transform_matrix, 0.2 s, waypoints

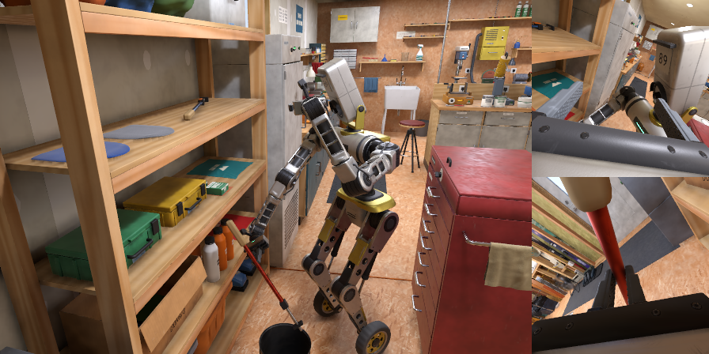R 536 -12 666, 48 85 -20, 66 -50 -55, 17. L 335 60 1339, -48 -88 -7, -87 47 13, 110. Camera 1120 1172 1539, -45 -83 -34, -88 48 -2
right matrix: 0.576 0.662 0.480 0.536 -0.131 -0.505 0.853 -0.012 0.807 -0.554 -0.204 0.666; gripper: 0.017
left matrix: 0.078 -0.874 -0.479 0.335 -0.121 0.469 -0.875 0.060 0.990 0.126 -0.069 1.339; gripper: 0.110

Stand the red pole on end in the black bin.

right matrix: 0.576 0.662 0.479 0.536 -0.133 -0.503 0.854 -0.012 0.806 -0.556 -0.202 0.629; gripper: 0.000
left matrix: 0.078 -0.874 -0.480 0.334 -0.122 0.469 -0.875 0.060 0.990 0.126 -0.070 1.300
